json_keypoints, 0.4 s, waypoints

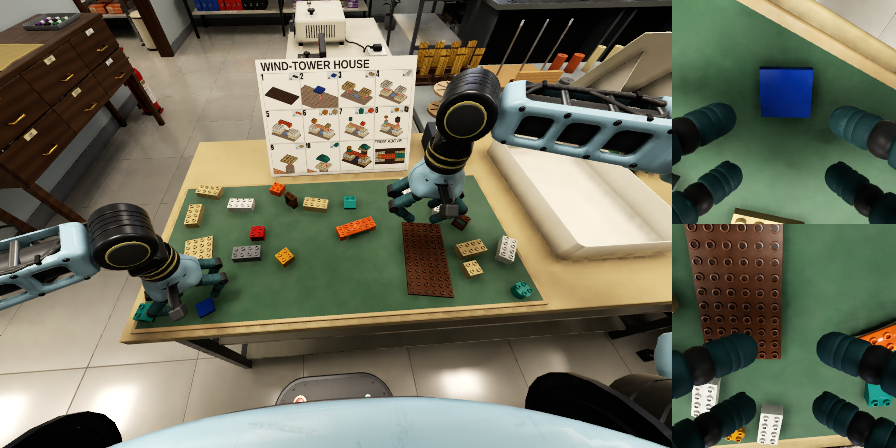R 411 -187 149, 0 0 -100, 12 99 0, 26, tips 19 -20 109, 19 23 110, -19 23 110, -19 -23 110. L 324 261 37, 0 0 -100, -46 89 0, 44, tips 19 29 113, 19 -31 116, -19 -31 116, -19 31 116. Base. Head -4 54. Camera 126 -5 534, 59 -4 -81, -7 -100 0
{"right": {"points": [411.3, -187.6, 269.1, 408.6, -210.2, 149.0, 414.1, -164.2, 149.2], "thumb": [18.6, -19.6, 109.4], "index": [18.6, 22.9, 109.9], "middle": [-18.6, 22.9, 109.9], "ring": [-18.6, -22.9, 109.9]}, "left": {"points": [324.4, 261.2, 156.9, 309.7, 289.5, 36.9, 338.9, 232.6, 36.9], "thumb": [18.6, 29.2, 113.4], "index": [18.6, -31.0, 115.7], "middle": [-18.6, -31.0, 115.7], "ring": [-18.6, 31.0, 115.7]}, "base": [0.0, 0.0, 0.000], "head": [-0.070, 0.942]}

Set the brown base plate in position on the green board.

{"right": {"points": [410.6, -234.1, 179.8, 408.1, -250.4, 59.8, 413.1, -217.8, 59.9], "thumb": [18.6, -14.3, 106.7], "index": [18.6, 12.6, 105.2], "middle": [-18.6, 12.6, 105.2], "ring": [-18.6, -12.5, 105.2]}, "left": {"points": [324.6, 261.2, 157.0, 312.7, 283.9, 37.1, 336.2, 238.4, 37.0], "thumb": [18.6, 25.5, 112.2], "index": [18.6, -25.5, 113.4], "middle": [-18.6, -25.5, 113.4], "ring": [-18.6, 25.5, 113.4]}, "base": [0.0, 0.1, 0.000]}
